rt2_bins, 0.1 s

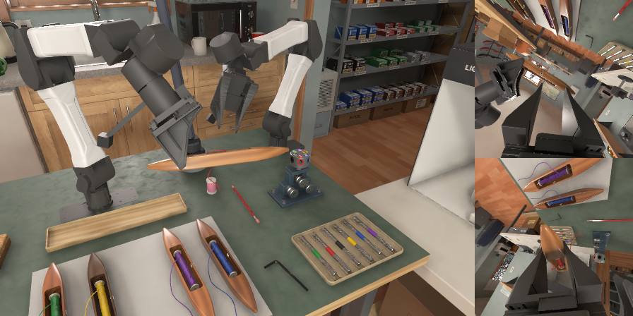R 340 -154 235, 50 37 -78, -86 29 -42, 34. L 234 10 228, 84 -45 -30, 35 88 -33, 40. Camera 840 -315 546, -75 43 -51, 50 86 -1

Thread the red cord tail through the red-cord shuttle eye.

0 127 127 124 132 132 111 156 131 137 133 139 133 122 120
